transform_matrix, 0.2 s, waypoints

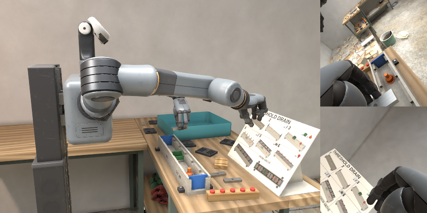R 589 -343 328, 45 21 -87, 79 36 50, 19, tips 17 29 124, 25 65 125, 6 64 124, -13 40 67. L 462 53 198, 1 -2 -100, -5 100 -2, 17, tips 17 -28 123, 25 -61 125, 6 -62 124, -13 -42 56. Base. Camera 56 -1111 565, 25 94 -21, 97 -25 0
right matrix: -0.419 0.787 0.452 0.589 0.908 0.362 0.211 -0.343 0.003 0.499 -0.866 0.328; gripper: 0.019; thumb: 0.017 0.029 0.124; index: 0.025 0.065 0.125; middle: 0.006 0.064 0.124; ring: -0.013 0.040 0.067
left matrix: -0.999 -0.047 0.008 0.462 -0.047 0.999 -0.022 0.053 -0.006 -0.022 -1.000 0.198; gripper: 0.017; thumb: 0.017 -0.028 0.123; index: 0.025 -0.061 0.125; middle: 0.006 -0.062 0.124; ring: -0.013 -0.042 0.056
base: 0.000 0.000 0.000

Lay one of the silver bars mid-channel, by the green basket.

right matrix: -0.419 0.787 0.453 0.590 0.908 0.362 0.211 -0.343 0.002 0.500 -0.866 0.328; gripper: 0.020; index: 0.025 0.064 0.125; middle: 0.006 0.063 0.124; ring: -0.013 0.040 0.066
left matrix: -1.000 0.014 0.000 0.456 0.014 1.000 -0.024 0.048 -0.001 -0.024 -1.000 0.201; gripper: 0.002; thumb: 0.019 -0.045 0.119; index: 0.024 -0.052 0.122; middle: 0.006 -0.055 0.121
